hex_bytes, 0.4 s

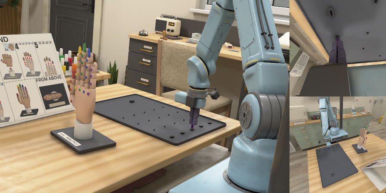R 211 428 1279, 0 100 0, -77 0 64, 1. Base. Camera 466, 3 27 96, 100 -10 0

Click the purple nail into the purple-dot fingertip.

805803786800800800FFF800800800
